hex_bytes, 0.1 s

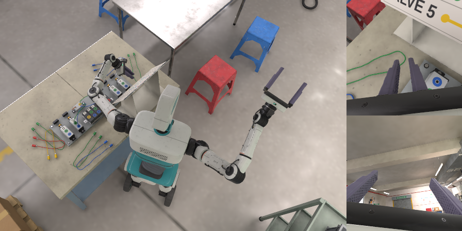R 702 1134 782, 47 -62 62, 87 23 -43, 128. L -118 1907 1243, 57 82 3, 5 0 -100, 22. Base. Camera 1995, 9 90 43, 99 -10 0

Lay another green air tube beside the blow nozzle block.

800800800800800800000800800800800800800D3B800800800
